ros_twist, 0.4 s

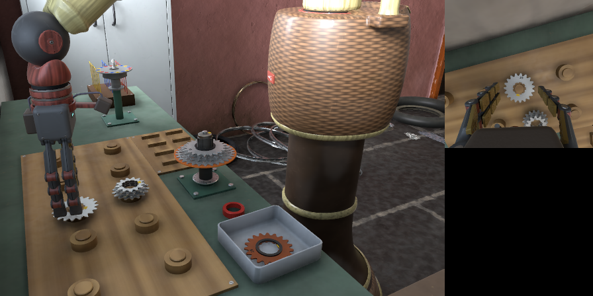R 717 432 52, 0 0 -100, 7 -100 0, 91. Camera 554 1089 421, -17 -90 -41, -98 18 0

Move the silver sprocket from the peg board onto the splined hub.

twist: {linear: {x: -0.006, y: -0.003, z: -0.051}, angular: {x: 0.00, y: 0.00, z: 0.00}}
gripper: {position: 0.091}
